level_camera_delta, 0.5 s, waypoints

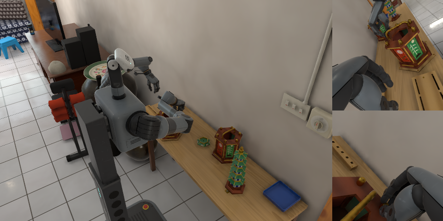R 38 1152 1550, 3 100 4, 68 -5 73, 5, tips 17 35 123, 24 55 124, 6 57 124, -14 43 56. L -151 1121 1796, 0 100 0, -79 0 62, 27, tips 17 -25 123, 25 -68 125, 6 -68 125, -13 -40 67. Base. Camera 1345, -3 59 80, 100 4 0

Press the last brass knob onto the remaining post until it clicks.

R501464499500500500521t500488500i501515500m500513500r500499505 L500499500500500500499t500501500i500500500m500500500r500500500
